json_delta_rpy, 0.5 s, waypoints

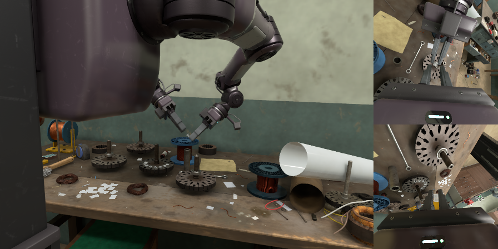R 528 -41 928, -46 56 -69, -89 -32 33, 12. L 524 2 959, -1 -69 -72, -79 -44 43, 21. Base. Camera -259 -356 1123, 90 39 -17, 40 -92 3

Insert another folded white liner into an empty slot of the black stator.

{"right": {"position": {"x": -0.4, "y": -0.4, "z": 0.2}, "grip": 0.10}, "left": {"position": {"x": 0.8, "y": -18.1, "z": -18.1}, "rotation": {"roll": 0.3, "pitch": -0.9, "yaw": -0.5}}}
